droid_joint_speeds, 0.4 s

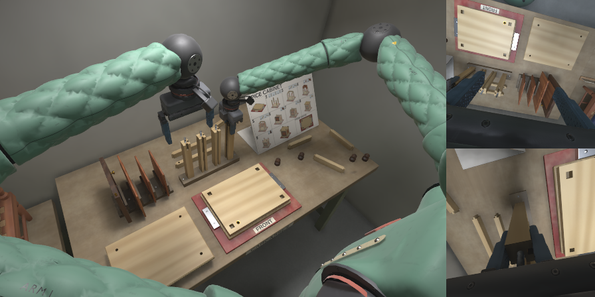R joints 97 32 -115 95 94 -68 -29, 813 -111 213, 0 0 -100, -100 0 0, 30. L joints 117 49 -101 125 109 -88 74, 601 162 515, 0 0 -100, 0 100 0, 110. Torso joints 739. Base. Camera 128 357 998, 57 -36 -74, -53 -85 1

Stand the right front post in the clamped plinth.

[0.09, 0.03, 0.05, 0.05, 0.07, -0.09, 0.01, 0.82, -0.13, -0.06, 0.00, -0.10, -0.11, 0.03, -0.46, 0.36, -0.002, 0.000, 0.000, -0.002]
